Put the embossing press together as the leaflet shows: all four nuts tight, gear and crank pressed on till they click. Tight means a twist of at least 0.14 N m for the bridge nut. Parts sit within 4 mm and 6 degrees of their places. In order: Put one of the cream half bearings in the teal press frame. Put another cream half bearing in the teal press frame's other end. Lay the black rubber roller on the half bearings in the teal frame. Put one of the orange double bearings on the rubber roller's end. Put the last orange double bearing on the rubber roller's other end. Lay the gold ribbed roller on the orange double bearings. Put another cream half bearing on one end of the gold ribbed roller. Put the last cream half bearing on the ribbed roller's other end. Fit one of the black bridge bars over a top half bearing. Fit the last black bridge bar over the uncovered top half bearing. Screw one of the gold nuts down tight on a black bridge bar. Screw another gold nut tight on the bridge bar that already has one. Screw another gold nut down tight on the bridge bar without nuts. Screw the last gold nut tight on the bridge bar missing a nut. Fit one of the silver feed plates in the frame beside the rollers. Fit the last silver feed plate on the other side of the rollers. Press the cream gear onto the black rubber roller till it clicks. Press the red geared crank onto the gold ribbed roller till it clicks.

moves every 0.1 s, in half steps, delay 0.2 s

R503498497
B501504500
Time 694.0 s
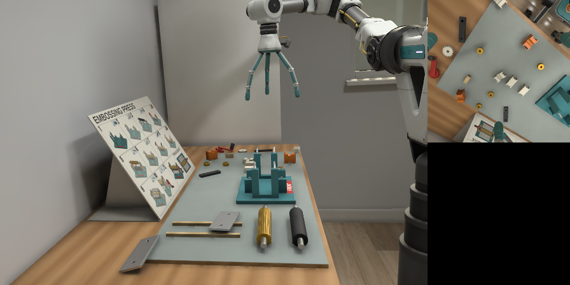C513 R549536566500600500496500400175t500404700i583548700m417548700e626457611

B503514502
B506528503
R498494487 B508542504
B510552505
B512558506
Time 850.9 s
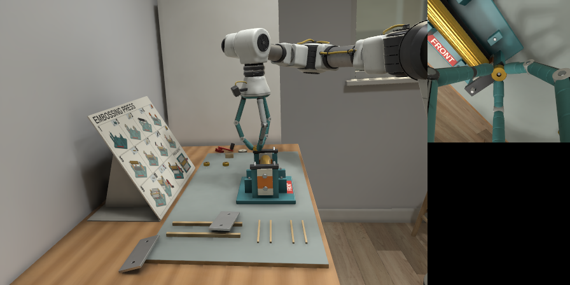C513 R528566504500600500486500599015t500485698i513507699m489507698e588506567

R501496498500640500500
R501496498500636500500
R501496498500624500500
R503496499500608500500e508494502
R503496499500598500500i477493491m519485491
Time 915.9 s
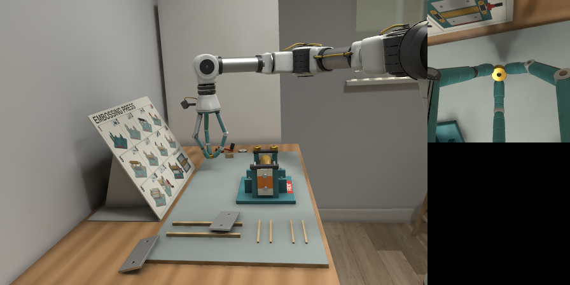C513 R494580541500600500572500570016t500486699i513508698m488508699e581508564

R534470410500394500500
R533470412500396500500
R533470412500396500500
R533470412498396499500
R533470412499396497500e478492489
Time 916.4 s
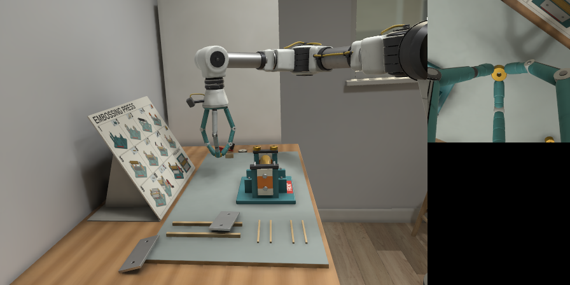C513 R500574524500600500507500600016t500486699i513508698m488508699e580507564

R534470410501394498500e477490488
R532472409500394500500
R533472412500394500500
R533472412500396500500
R533470412500396500500
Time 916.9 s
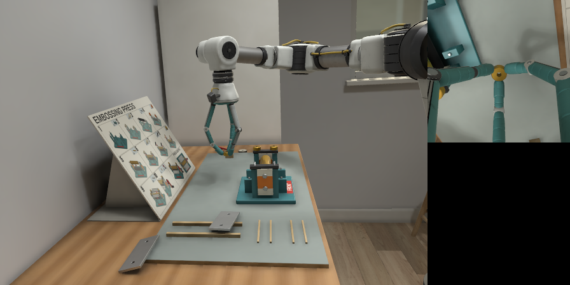C513 R506569507500600500439500579016t500486699i513508698m488508699e576506562

R533470412501396498500
R533470412501394498500
R533470412501394498500e457492471
R531472411500394500500e459488472
R533472412498396499500
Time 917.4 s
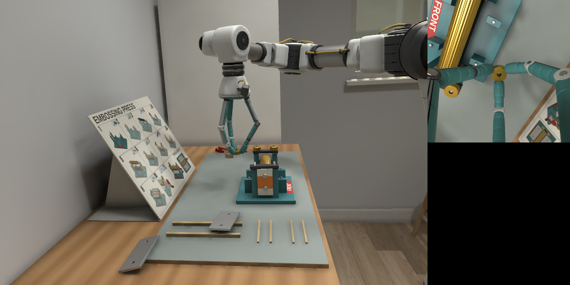C513 R513564490500600500402500519016t500486699i513508698m488508699e568505557

R532474414498398499500
R530482421500408500500
R525492435500422500500
R517506453500446500500
R512516470500466500500
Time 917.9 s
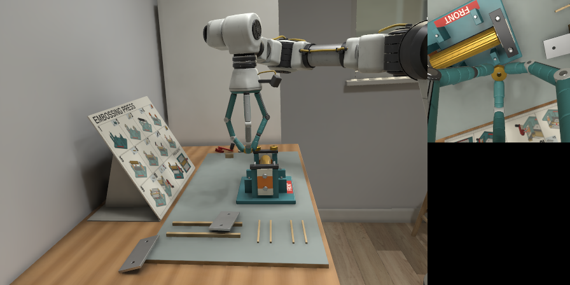C513 R518559473500600500413500450016t500486699i513508698m488508699e559503550

R507518484500482500500
R505516491
hold
hold
Ri488492496m513490495
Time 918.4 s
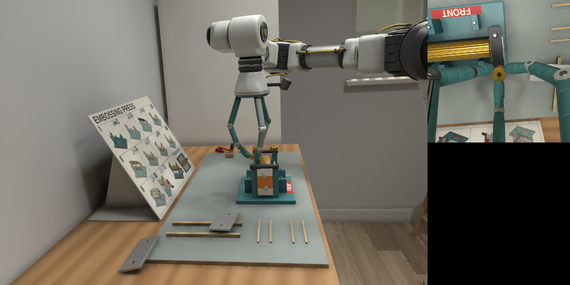C513 R521561467500600500429500429016t500486699i513508698m488508699e555505547

hold
hold
R503500499
R502502501
R504506501501500503500
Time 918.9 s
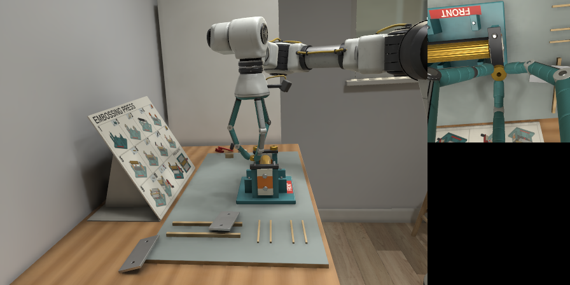C513 R521562467500600500430500429016t500486699i513508699m488507699e555505547

R504510501
R503510499
R503510499
R501508498
R503506499
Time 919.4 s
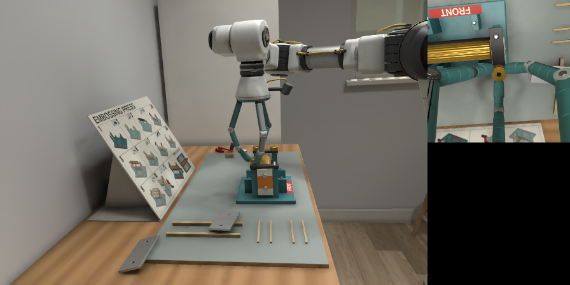C513 R521564467499600500430499429016t500486699i513508699m488507699e556505547

hold
hold
R501502498500550500500i488491495
R503502499500598500500e503498503
R503502499500638500500
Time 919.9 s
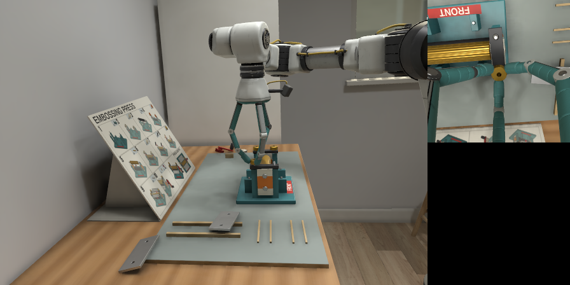C513 R521565467499600500429499430016t500486699i513508699m488507699e556506547

R503502499500654500500
R503502499500660500500e502496501
R503502499500662500500
R503502499500662500500i487494495m511489495
R503502499498662499500
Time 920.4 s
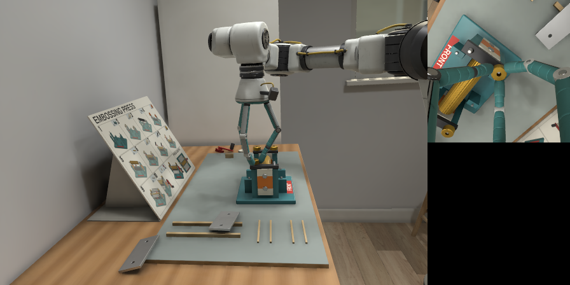C513 R521565467499600501401499515016t500486699i514506698m489508699e555505547

R503502499498664499500e505500504
R503502499498664499500
R503502499500664500500
R503502499500662500500
R501502498500662500500e505498504
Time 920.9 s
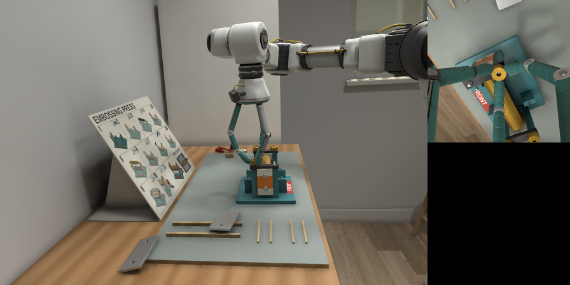C513 R521565467501600500469500595016t500486699i514507698m489507699e556505547

R501502498500662500500
R501502498500664500500m511489495
R503502499500664500500
R503502499500662500500e508496507
R503502499498662499500
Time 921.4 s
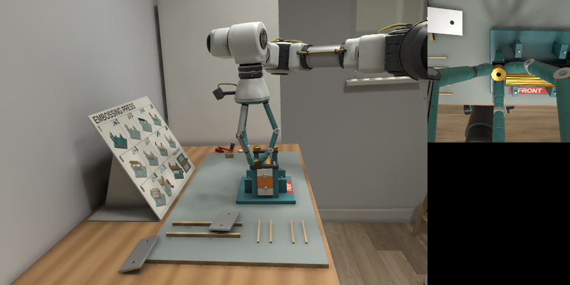C513 R521565467501600499571500570016t500486699i513507698m488507699e556504547

R501502498498662499500
R501502498500664500500
R501502498501664498500e503496503
R503502499501662498500
R503502499500662500500
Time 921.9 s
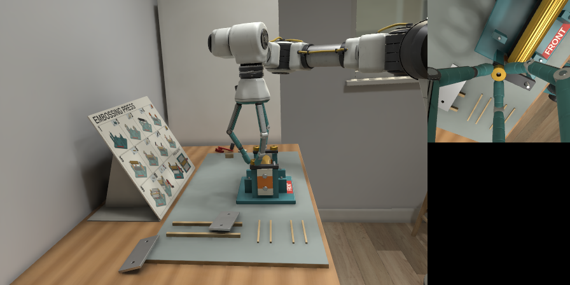C513 R521565467500600498595500468016t500486699i513507698m488507699e557504548

R503502499500662500500
R503502499500664500500e503496503
R502502501500654500500t500508498i491495497m509491496
R502502501500610500500t500503499i497498499m503497499
R503502499500560500500t500499500i501500500m499500500
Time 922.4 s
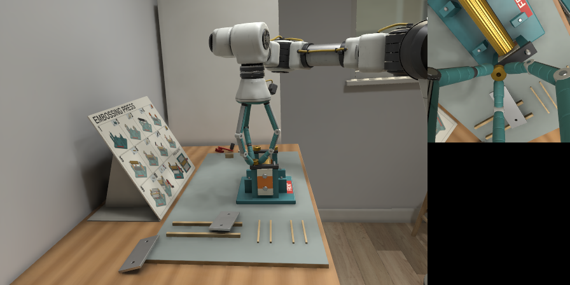C513 R521565467499600499514500401016t500486699i513507698m488507699e557503548

Rt500498500i501500500m499500500
Rt500498500i501501500m498500500
Rt500497500i502501500m498500500
Rt500497500i503501500m498501500
R501498498i502501500
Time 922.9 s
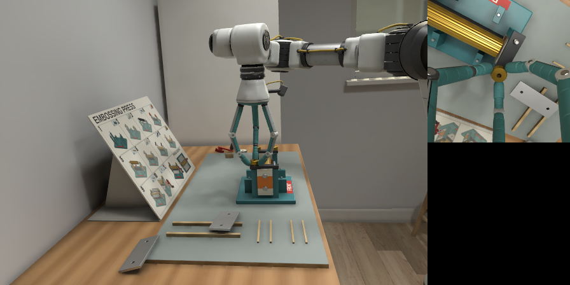C513 R521566467499600500478500403021t500484699i515508698m485509699e557502548

Rt500498500m498501500
R501498498500492500500m498501500
R501496498501450498500t500498500i501501501m498501500
R501494496501402498500
R501494496501364498500t500499501
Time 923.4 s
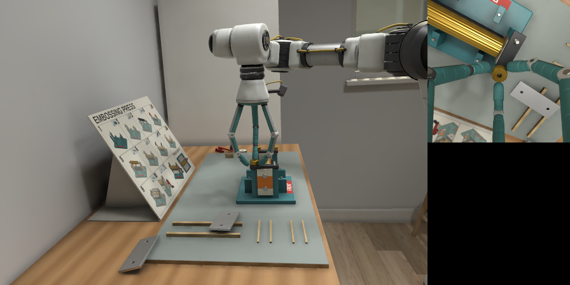C513 R521566467499600500480500402027t500480699i517509698m483510699e557503548

R503496497503348499500e500504500
R503496499502342501500
R503498499502338501500
R503498499500338500500e505502504
R503498499500338500500
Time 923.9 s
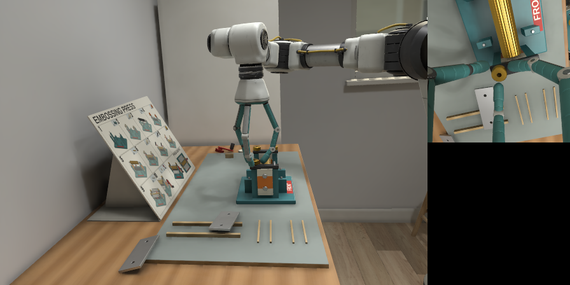C513 R521565467500600500566500425030t500479700i518510699m482510699e556503548

R501498496500338500500
R501498496502338501500
R501498496502338501500e501504503
R503498499501338503500
R503498499500338500500
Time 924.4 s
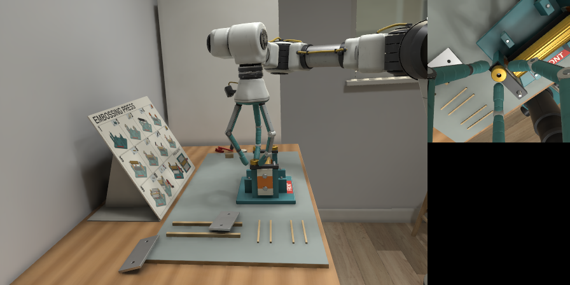C513 R521565467500600500597500526030t500479700i518510699m482510699e556504547

R503498499500336500500
R503498499500336500500e505502504
R501498496500338500500
R503496499500338500500
R503496499500338500500
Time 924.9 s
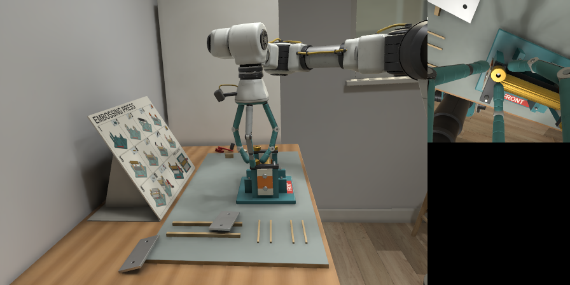C513 R521565467500600500519500598030t500479700i518510699m482510699e556505547

R501498498500338500500e505502504
R501498498500338500500
R503498497500338500500
R503498497500338500500
R503498497502338501500
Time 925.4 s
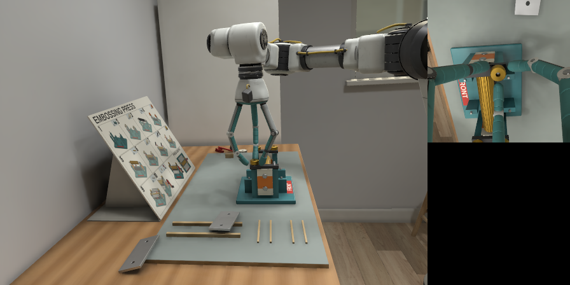C513 R521565467500600500420500560030t500479700i518510699m482510699e556505547

R503498499502338501500t500504499i498499500m502499500e504502506
R503498499502336501500t500506499i496498500m504498500
R501498498500346500500t500505500i496498500
R503498499500386500500t500503500i496498500m504498500
R501498498500444500500t500503499i495497498m505497498
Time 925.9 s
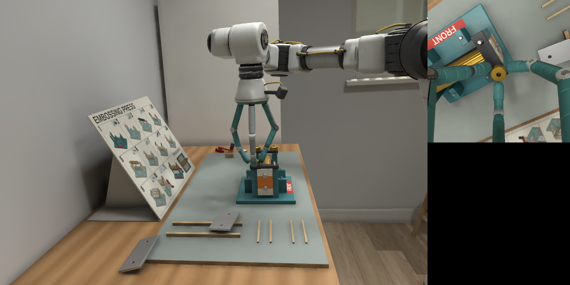C513 R521565467500600500411500455023t500483699i516509699m484509699e556506547

R503498499500522500500t500509497i489493496m511494496
R501498498500588500500t500510497i487491495m512493496e503496503
R501496498500632500500
R503496497500654500500i488493495m509493496
R503496497500660500500t500510497i486494495m509492496
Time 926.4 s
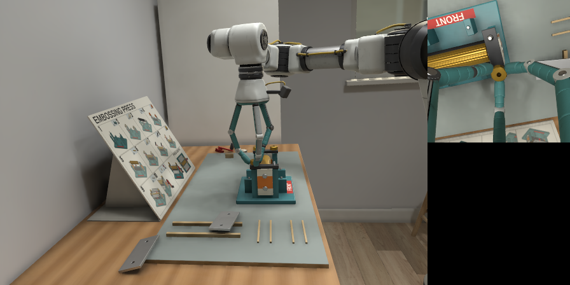C513 R521565467500600500415500448016t500485699i514507699m489508698e556506547

R503498497500662500500t500512496i484493494m511491495e505496504
R503498497500662500500t500513495i483491493m513489494
R501496496500664500500t500514495i483490493m514489494
R501496496499664502500
R501496498499664502500i483490493e506498506
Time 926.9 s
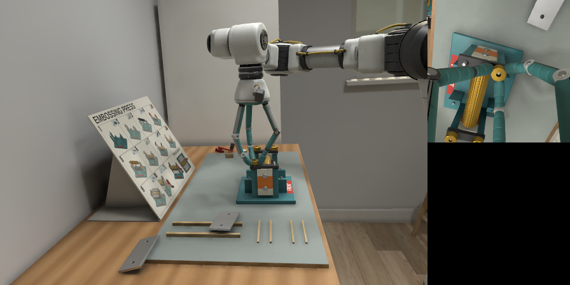C513 R521565467500600500414500552016t500486699i513508699m489507699e556505547

R501496498499664502500
R501496498500664500500
R501498498500664500500e506496506
R501498498500662500500m514488493
R501496498499662502500
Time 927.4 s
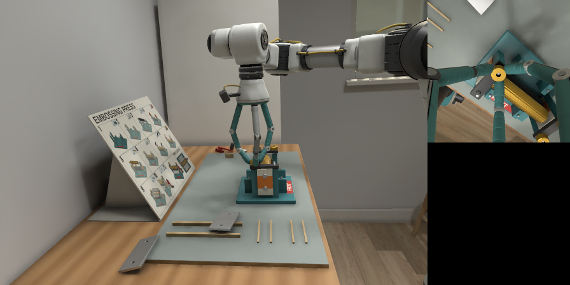C513 R521565467500600500509500600016t500486699i512508699m488507699e556505547

R501498498499664502500
R501496498500664500500e503496503
R501496498500664500500
R501496498500664500500
R501498498500662500500
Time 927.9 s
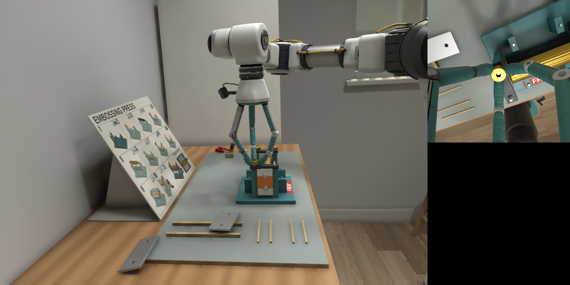C513 R521565467500600500594500535016t500486698i512508699m488507699e556504547

R501498498500662500500e506496506
R501498498500664500500
R501496498500664500500
R501498498500664500500
R503498499500664500500e506496506
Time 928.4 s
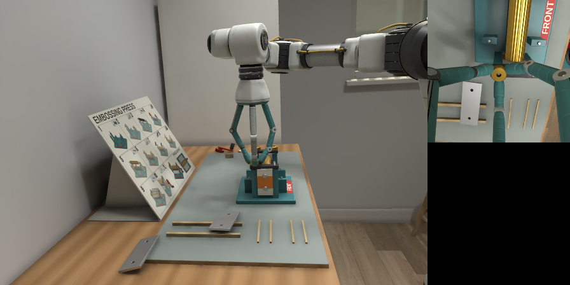C513 R521566467500600500573500431016t500486698i512508699m488507698e556503548

R503498499500654500500t500510497i488491495m511490495
R503496499500610500500t500503499i496497499m504497499
R503496499500560500500t500499500i500501500m499500500
R503496499500522500500t500499500i501501500m499501500
R503498499t500498500i501501500m498500500
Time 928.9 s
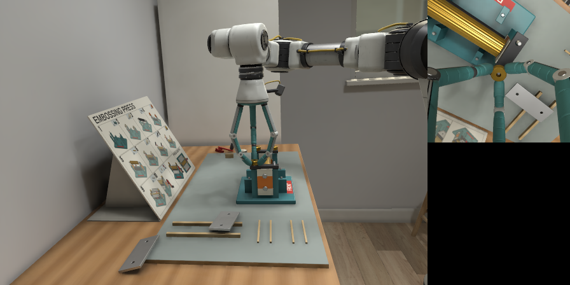C513 R521566467500600500483500401017t500485699i513508699m488508699e556503548

Rt500498500i502501500m498500500
Rt500497500i502501500m497501500
Rt500498500
Rt500498500i502501500m498501500
R501498498500492500500t500498500m498501500
R503496497500450500500i502501500
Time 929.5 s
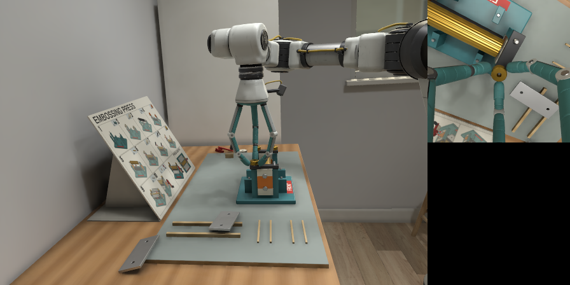C513 R521566467500600500478500403025t500481699i516510699m484510699e556503548

R503496497500402500500
R503496497502364501500i501500500m499500500
R503498497502348501500e501502503
R503498499502342501500
R503498499500340500500
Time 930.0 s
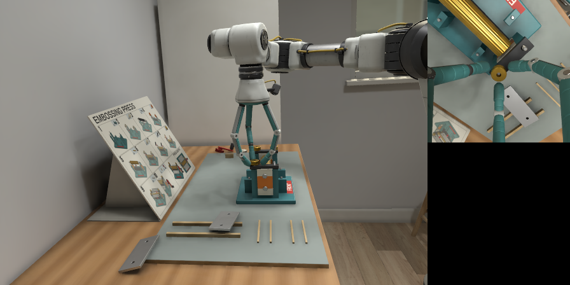C513 R521565467500600500518500402029t500479699i518511699m482511699e556503548

R503498499500338500500
R503498499500338500500e505502504
R501498498502338501500
R501498496502338501500
R501498496500338500500
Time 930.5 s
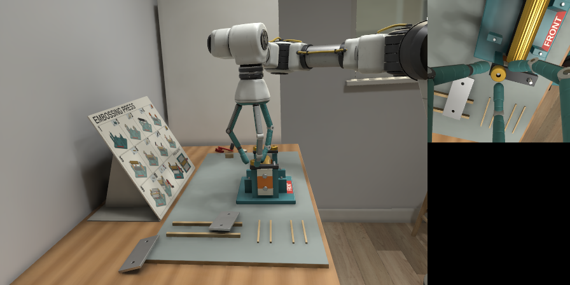C513 R521565467500600500596500471029t500479699i518511699m482510699e556504548

R503498497500338500500
R503498499500338500500e506502506
R503496499499338502500
R501496498499338502500
R501498498500338500500
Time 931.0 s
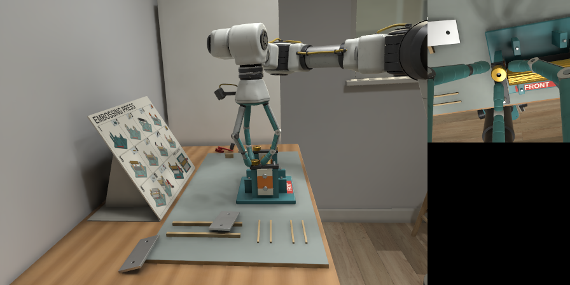C513 R521566467500600500568500573029t500479699i518511699m482510699e556505547

R503498499502338501500
R503498497502338501500e503502503
R503498497500338500500
R503498497500338500500
R501498498500338500500
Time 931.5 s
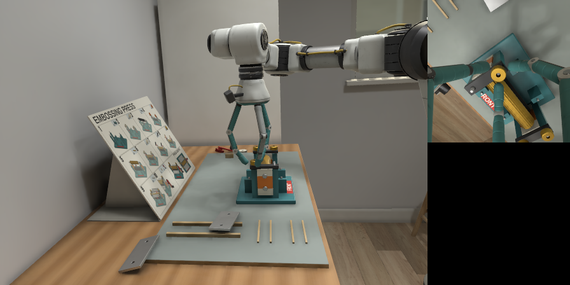C513 R521565467500600500465500594029t500479699i518511699m482510699e556505547

R501498498500338500500e505502504
R503498499502338501500
R503498499502338501500t500501500i498499500m501499500
R503498499502336501500t500503500i496498500m503498500
R503498499500346500500
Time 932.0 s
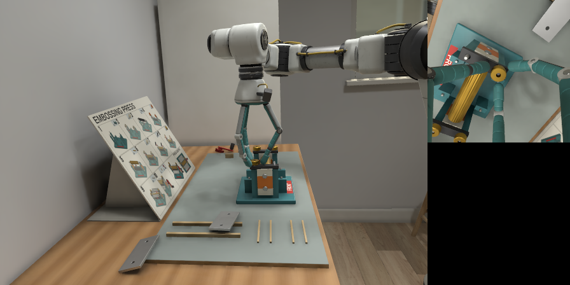C513 R521565467500600500400500510029t500479699i518511699m482510699e556506547

R501496498500386500500t500503500i496497500m503498500
R501496498500444500500t500503500m503499500
R503496497500522500500t500501500i497498499e503494503
R503498497500588500500t500505499i492495497m507496498
R503498499500632500500t500506498i490494496m508495497
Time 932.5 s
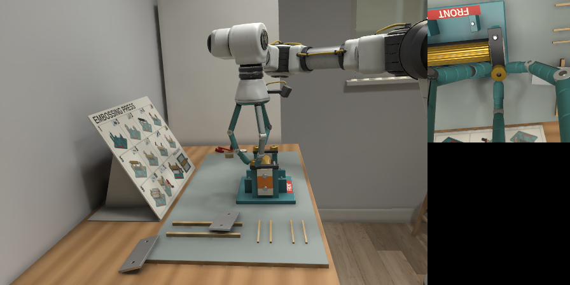C513 R521565467500600499430500428021t500483699i514509700m486508699e556507547

R503498499500654500500t500505498i491495497m507495497
R503498499500660500500t500506498i490495497m508493497e505496504
R503498499500662500500t500507498i488494496m509492496
R503498499500662500500t500508497i486493495m511491495
R503498497500664500500t500510497i485492494m512490495
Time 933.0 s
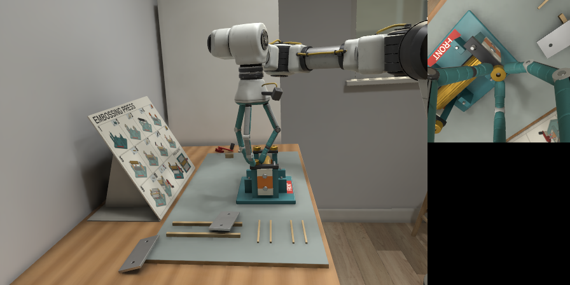C513 R521565467500600500400500499017t500485698i513507699m488509699e556506547

R503498497500664500500t500511496i483491493m514489494e504498506
R503498497500664500500
R503498497500664500500m513488494
R503498497499664502500
R503498497499662502500e506496506
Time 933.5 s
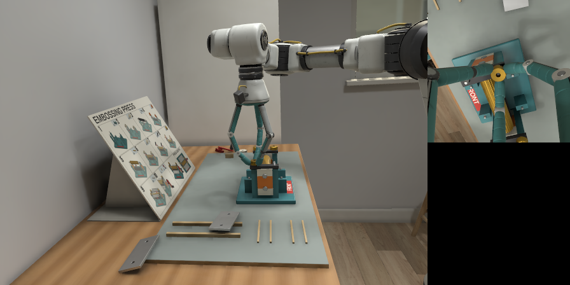C513 R521566467500600500456500590016t500485698i512507699m489508698e556505547

R503496497499662502500
R501496496498662499500
R501498496498664499500
R501498496498664499500e506496506
R501498496500664500500
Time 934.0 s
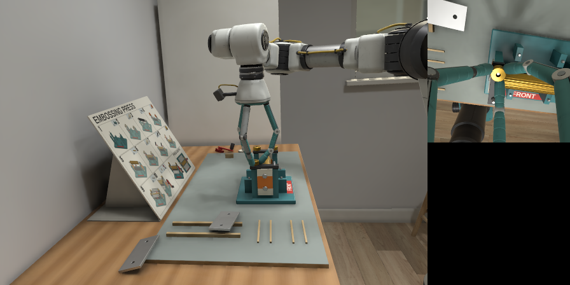C513 R521566467500600500561500579016t500485698i512507699m489508698e556504547

R501498496500664500500
R501498498500664500500
R501498498500664500500
R501498498500664500500m513487493e505496504
R501498498500662500500
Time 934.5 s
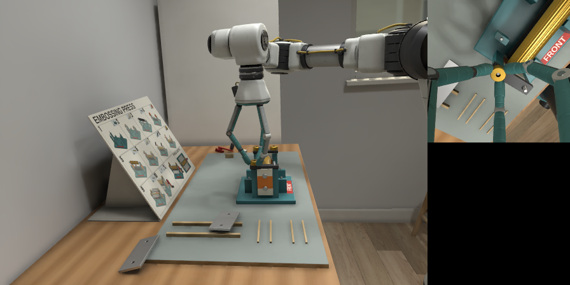C513 R521566467500600500598500479016t500485698i512507699m489508698e556504548

R501498498500662500500
R501498498500662500500
R501498498500656500500t500508497i488493495m510491495e503498503
R500498500500612500500t500503499i496498499m503497499
R502498501500560500500t500499500i500501500m499500500
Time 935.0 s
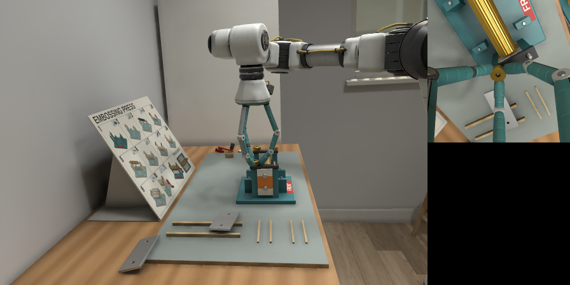C513 R521566467500600500525500403016t500485698i512507698m488508698e556503547

Rt500499500i501501500m499501500
R503498499t500498500i501501500m498500500
Rt500497500i501501500m498500500
Rt500499500
Ri501500500
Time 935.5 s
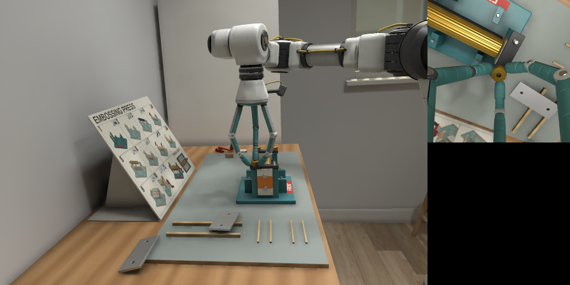C513 R521566467500600500477500403020t500483698i514508699m487510699e556503548

hold
R501496498500492500500
R501496498500450500500
R501496498500402500500t500499500i502501500m498501500
R503496497502364501500t500499501i502502500e503502503
R503498497502348501500
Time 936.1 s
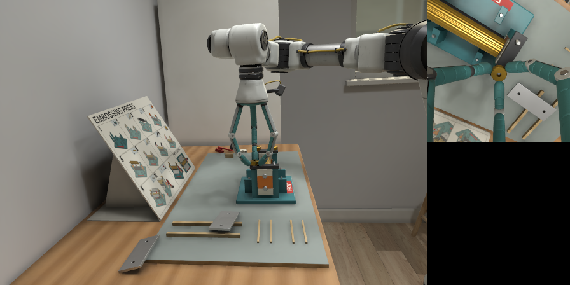C513 R521566467500600500490500401022t500482698i515508699m485509699e556503548

R503498497502342501500t500498501i501501500m498500500
R503498499500338500500m498500501
R503498499500338500500t500498501i501500501e506500506
R503498499500338500500i501500500
R503496499502338501500t500499500
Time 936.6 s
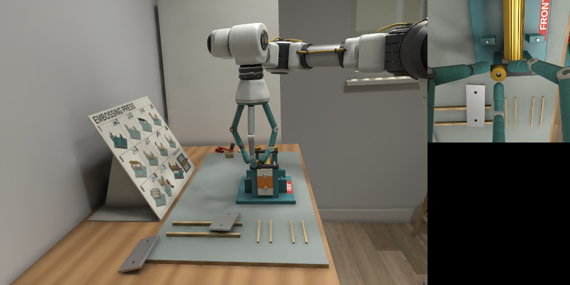C513 R521566467500600500581500441028t500480699i517510699m482510699e556504547

R501498496502338501500
R501498496500338500500
R501498496500338500500
R503498499500338500500e506502506
R503498499499338502500
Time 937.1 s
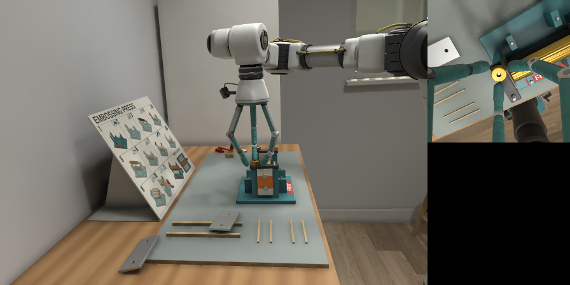C513 R521566467500600500589500546030t500479699i518510699m482510700e556504547

R503498499499338502500
R503496499500338500500
R501498498502336501500
R501498496502336501500e503502503
R501498496500338500500
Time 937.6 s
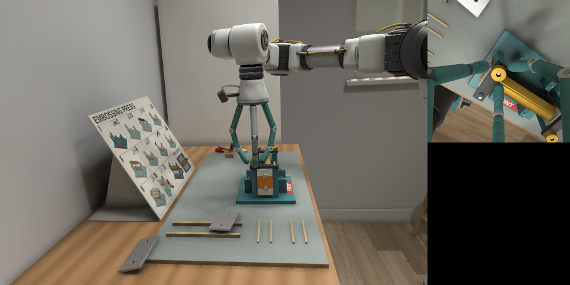C513 R521566467500600500498500600030t500479699i518510699m482510700e556505547

R503498499500338500500
R503498499500338500500
R503498499500338500500
R503498497502338501500e503500503
R503496497502338501500t500502500i498499500m503499500
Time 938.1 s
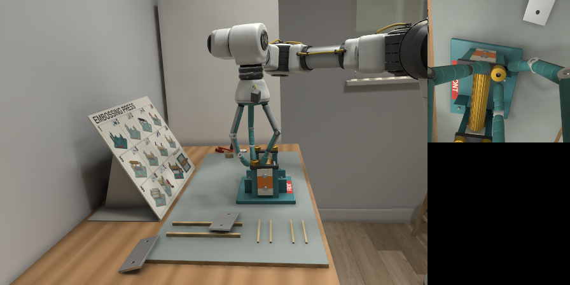C513 R521566467500600500409500542030t500479699i518510699m482510700e556506547

R501496498502338501500t500504500i496498500m505498500
R503498499500346500500t500504500m505497500
R503498499500386500500t500504500i496498500
R503498499500442500500t500503499i497498499m504497498
R503496497500522500500t500507498i491495497m510494496
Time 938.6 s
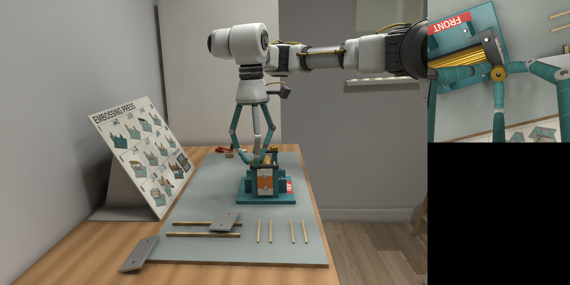C513 R521566467500600500421500439021t500483699i515508699m486508700e556506547

R501498498500588500500t500509497i487492495m514492495e503496503
R501498498500634500500t500509497
R503496499500654500500t500509497i487493495
R503496497500660500500t500510497i486494495m512491495
R503496497500662500500t500512496i484493494m514489494e503496503
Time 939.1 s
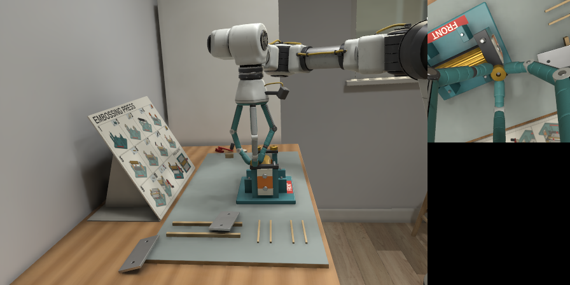C513 R521566467500600500406500467016t500485699i513507699m489508699e556506547

R503496497500662500500t500513496i482492493m516488493
R503496497500664500500i482491493m516487493
R503496497500664500500
R501496496500664500500e504496506
R501496496500664500500
